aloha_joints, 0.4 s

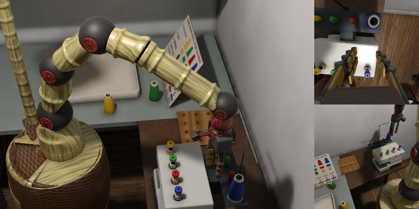R joints 47 12 22 83 0 63 -33, 436 -438 355, 1 0 -100, -25 -97 0, 47. Torso joints 253. Base. Camera -168 -1185 1521, 33 65 -69, 89 -46 0
[0.827, 0.207, 0.387, 1.450, 0.007, 1.093, -0.580, 0.36, 0.253, 0.000, 0.000, 0.000]

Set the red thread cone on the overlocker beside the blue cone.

[0.709, 0.020, 0.455, 1.669, 0.005, 1.001, -0.463, 0.41, 0.253, 0.000, 0.000, 0.000]
